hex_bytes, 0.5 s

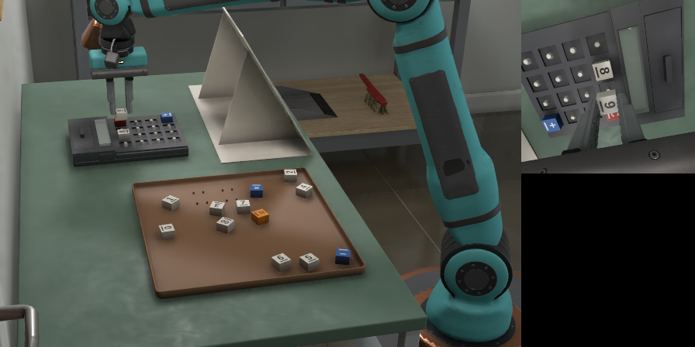R -273 712 1645, 0 100 0, -97 0 -25, 22. Base. Camera 791, 1 46 89, 100 -2 0

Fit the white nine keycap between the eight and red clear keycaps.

8017FF845800800800FFF800800800
